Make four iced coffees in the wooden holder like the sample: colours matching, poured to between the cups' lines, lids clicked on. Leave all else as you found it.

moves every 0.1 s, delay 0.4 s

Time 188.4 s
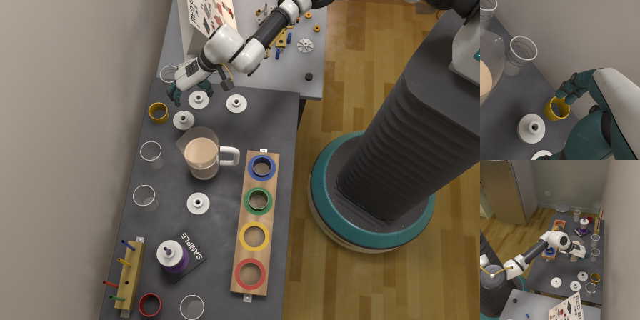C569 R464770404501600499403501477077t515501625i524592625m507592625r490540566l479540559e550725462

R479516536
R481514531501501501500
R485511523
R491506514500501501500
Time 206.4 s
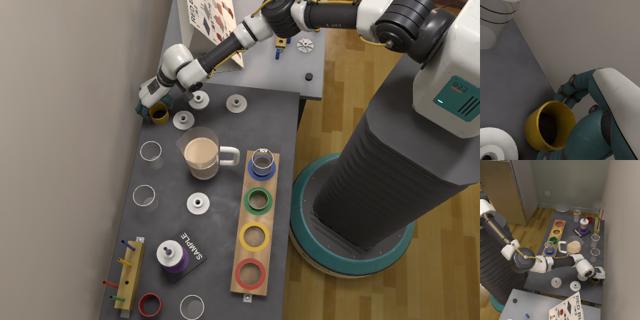C569 R433807411500600500410500457059t515508625i524583625m506583626r490540566l478539560e528727439

Rt500509500i499498500m500497499r500500498l501500498
Rt501514499i499497499m500495498r500500497
Rt501512499i499495499l501501497
R502494499t501512499i500493499m500493499r500500497
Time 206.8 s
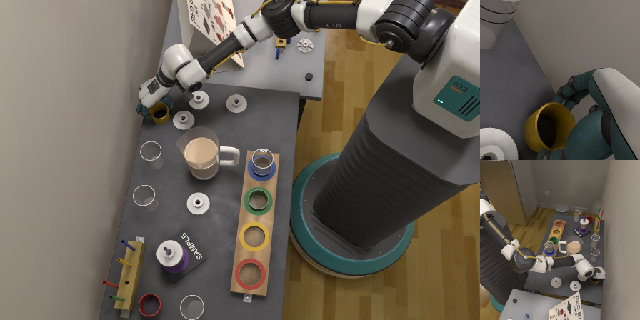C569 R433807411500600500410500457056t515508625i524578626m506579626r490540566l478539560e528727439

R502489499r500500497l501500497
R501479499500499500500l500500498
R502468498500497500500r500500497l500500498
R502458492500494500500t500512499l500500498
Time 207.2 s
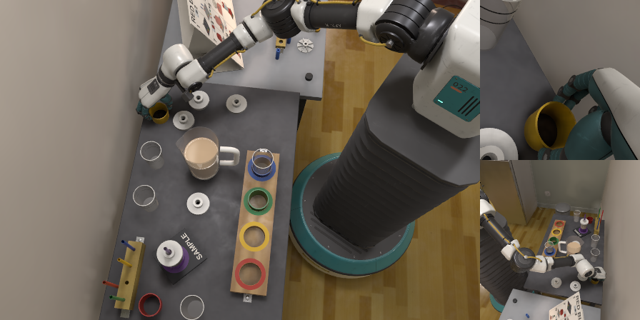C569 R433807411500600500410500457053t515511625i524579625m507579625r490540563l479540557e528727439

R503455483500490500500
R503457472500487500500r500501497l500501498
R503461463500485500500
R503467458500484500500
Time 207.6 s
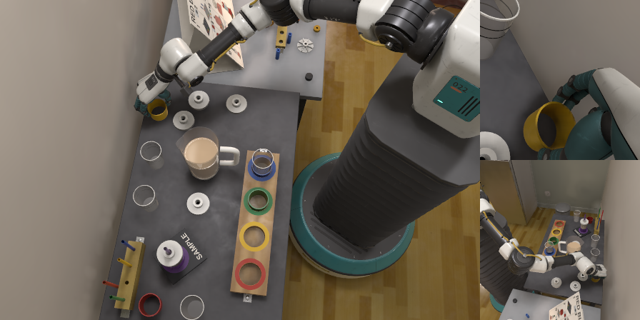C569 R433799410500600500411499455053t515511625i524579625m507579626r490540560l479540554e526720443

R503473460500485499500r500501499l500501499
R504479463500487499500
R504482464500488500500
R505484462500488500500t501512499r499501499
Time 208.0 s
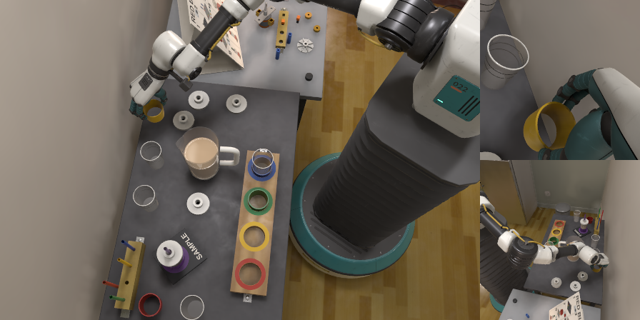C569 R433784400499600500420499440053t515511625i524579625m507579626r490541557l478541552e520701446

R506485458500488500500
R509487452500489500500
R512490446500490500500
R515494442500491500500
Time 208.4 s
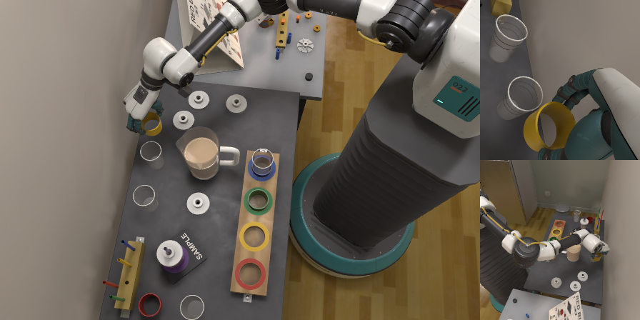C569 R434776385500600500432500427053t515511625i524579625m507579626r490542556l478542551e519707442

R518498440500493500500
R522503442500496501500
R526507443500498501500
R531510447500498500500
